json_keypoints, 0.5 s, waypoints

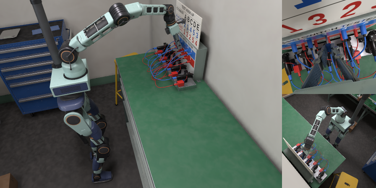R 755 111 1061, 34 0 -94, 0 -100 0, 14. Base. Camera 203 -1167 1772, 15 75 -64, 97 -24 -6
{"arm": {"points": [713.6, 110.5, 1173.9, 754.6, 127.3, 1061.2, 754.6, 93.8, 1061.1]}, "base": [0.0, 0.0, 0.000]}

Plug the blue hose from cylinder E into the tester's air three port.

{"arm": {"points": [735.3, 111.1, 1175.0, 777.2, 120.9, 1062.6, 777.1, 100.9, 1062.6]}, "base": [-0.1, 0.0, 0.000]}
